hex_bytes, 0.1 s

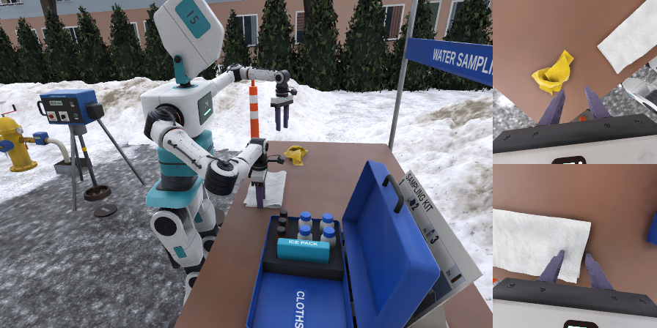R 30 649 1037, 2 99 10, -20 10 -98, 53. L 167 469 1481, 0 100 0, -71 0 -70, 50. Base. Camera 667, -2 42 91, 100 5 0

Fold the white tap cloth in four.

80080281180080080095C8008008008008008009C1800800800
